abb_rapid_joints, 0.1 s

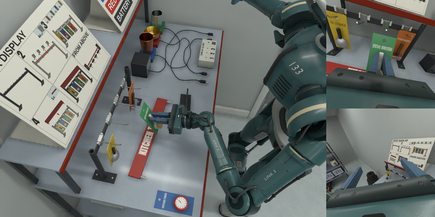R joints 83 50 -28 136 -105 63 42, 368 -78 570, 64 76 -7, 76 -64 0, 110. L joints 34 31 -69 109 -35 -65 -97, 541 89 126, 98 -5 -18, -6 -100 0, 13. Torso joints 476. Base. Camera 419 626 954, 9 -57 -81, -99 -16 0
T_ROB_R: MoveAbsJ [83.0,49.6,-28.4,135.7,-104.8,63.3,41.8], vmax, fine, tool0;
T_ROB_R: g_MoveTo 110.0;
T_ROB_L: MoveAbsJ [33.7,31.0,-68.8,108.8,-35.3,-65.1,-97.5], vmax, fine, tool0;
T_ROB_L: g_MoveTo 13.2;
Set_torso [475.6];
Set_base [0.0,0.0,0.0];

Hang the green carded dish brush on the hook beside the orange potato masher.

T_ROB_L: MoveAbsJ [33.5,29.6,-68.7,104.0,-45.3,-62.0,-91.1], vmax, fine, tool0;
T_ROB_L: g_MoveTo 8.9;
